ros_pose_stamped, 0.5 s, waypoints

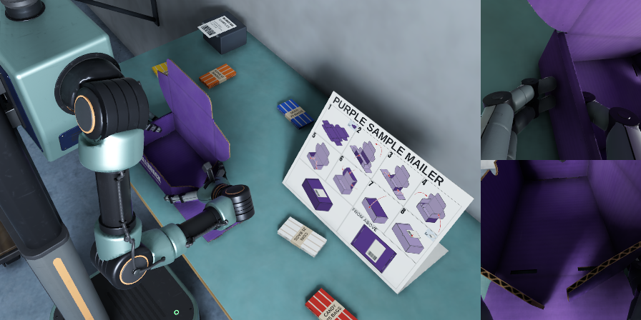R 294 -107 23, 4 85 -53, 100 -5 0, 126, tips 0 -90 135, 12 80 141, -12 79 144. L 315 113 49, 53 -48 -70, -33 -87 36, 7, tips 0 12 143, 12 -13 145, -12 -13 144. Base. Camera -157 -857 1150, 41 50 -77, 77 -63 0
right_pose: {position: {x: 0.2936, y: -0.1070, z: 0.0235}, orientation: {x: -0.634, y: -0.601, z: -0.352, w: 0.335}}
right_gripper: {position: 0.1261}
right_thumb: {thumb_x: 0.0000, thumb_y: -0.0905, thumb_z: 0.1348}
right_index: {index_x: 0.0115, index_y: 0.0797, index_z: 0.1411}
right_middle: {middle_x: -0.0115, middle_y: 0.0791, middle_z: 0.1435}
left_pose: {position: {x: 0.3147, y: 0.1131, z: 0.0488}, orientation: {x: 0.916, y: -0.099, z: 0.312, w: 0.231}}
left_gripper: {position: 0.0074}
left_thumb: {thumb_x: 0.0000, thumb_y: 0.0119, thumb_z: 0.1432}
left_index: {index_x: 0.0115, index_y: -0.0127, index_z: 0.1447}
left_middle: {middle_x: -0.0115, middle_y: -0.0125, middle_z: 0.1445}
base: {forward: 0.0000, left: 0.0000, turn_left: 0.000}

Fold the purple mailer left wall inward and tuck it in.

right_pose: {position: {x: 0.2945, y: -0.1059, z: 0.0231}, orientation: {x: -0.636, y: -0.601, z: -0.351, w: 0.334}}
right_thumb: {thumb_x: 0.0000, thumb_y: -0.0654, thumb_z: 0.1458}
right_index: {index_x: 0.0115, index_y: 0.0640, index_z: 0.1473}
right_middle: {middle_x: -0.0115, middle_y: 0.0581, middle_z: 0.1505}
left_pose: {position: {x: 0.3140, y: 0.1126, z: 0.0387}, orientation: {x: 0.915, y: -0.100, z: 0.311, w: 0.237}}
left_gripper: {position: 0.0002}
left_thumb: {thumb_x: 0.0000, thumb_y: -0.0133, thumb_z: 0.1285}
left_index: {index_x: 0.0115, index_y: 0.0075, index_z: 0.1364}
left_middle: {middle_x: -0.0115, middle_y: 0.0077, middle_z: 0.1360}
base: {forward: 0.0000, left: -0.0001, turn_left: 0.000}
